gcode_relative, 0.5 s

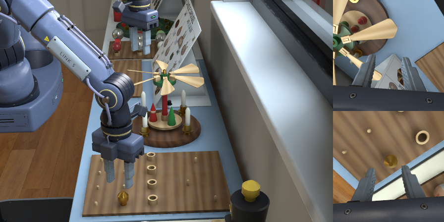R 384 -529 79, 0 0 -100, 84 -54 0, 40. L 442 -70 237, 0 -1 -100, -69 72 -1, 40. Base. Camera 443 -1518 743, 5 90 -44, 100 -6 -1

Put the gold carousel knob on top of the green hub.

T1 G91 G1 X4.4 Y0.1 Z-9.9 A0.0 B0.0 C1.9 S40.4
T2 G91 G1 X-47.4 Y82.3 Z7.1 A0.1 B0.0 C48.0 S40.0
